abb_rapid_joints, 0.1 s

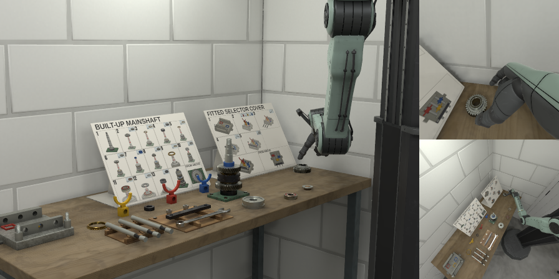R joints 102 21 78 -11 -51 64, -62 -704 901, 28 -50 -82, -87 -49 0, 60, tips 20 2 149, 20 110 150, 8 53 90, -13 48 80. Torso joints 710. Base. Camera 667 1478 1362, -14 -97 -17, -99 14 0
MoveAbsJ [101.8,21.2,78.1,-11.2,-51.2,64.0], vmax, fine, tool0;
g_MoveTo 60.3;
Set_thumb [19.6,1.8,148.8];
Set_index [20.0,109.9,150.2];
Set_middle [8.2,52.6,89.6];
Set_ring [-13.4,48.4,79.8];
Set_torso [710.5];
Set_base [0.0,0.0,0.0];

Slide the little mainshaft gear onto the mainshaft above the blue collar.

MoveAbsJ [101.6,21.2,78.0,-11.8,-51.1,64.6], vmax, fine, tool0;
Set_index [20.1,110.0,150.2];
Set_middle [8.2,52.6,89.7];
Set_ring [-13.4,48.8,79.8];
Set_base [-0.2,0.0,0.0];
